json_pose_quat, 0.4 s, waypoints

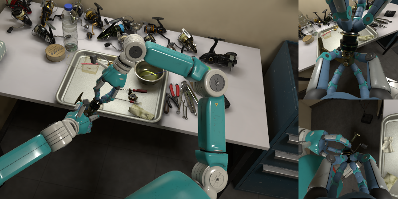R 496 -79 237, 2 55 -84, -3 -83 -55, 12, tips 0 -12 122, 15 0 122, 0 13 122, -12 0 121. L 492 -29 173, 43 -72 -54, -57 -68 46, 28, tips 0 23 123, 25 0 123, 0 -19 122, -17 0 121. Camera -105 295 1097, 45 -46 -77, -58 -80 13
{"right": {"position": [0.496, -0.079, 0.237], "rotation": [0.287, -0.958, 0.019, -0.003], "gripper": 0.012, "thumb": [0.000, -0.012, 0.122], "index": [0.015, 0.000, 0.122], "middle": [0.000, 0.013, 0.122], "ring": [-0.012, 0.000, 0.121]}, "left": {"position": [0.492, -0.029, 0.173], "rotation": [0.345, 0.855, -0.197, 0.333], "gripper": 0.028, "thumb": [0.000, 0.023, 0.123], "index": [0.025, 0.000, 0.123], "middle": [0.000, -0.019, 0.122], "ring": [-0.017, 0.000, 0.121]}}

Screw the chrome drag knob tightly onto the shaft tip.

{"right": {"position": [0.496, -0.079, 0.236], "rotation": [0.284, -0.943, 0.169, 0.042], "gripper": 0.017, "thumb": [0.000, -0.016, 0.123], "index": [0.015, 0.000, 0.123], "middle": [0.000, 0.015, 0.123], "ring": [-0.015, 0.000, 0.123]}, "left": {"position": [0.492, -0.030, 0.173], "gripper": 0.013, "thumb": [0.001, 0.001, 0.111], "index": [-0.006, 0.000, 0.105], "middle": [0.007, 0.003, 0.109], "ring": [-0.004, 0.000, 0.115]}}
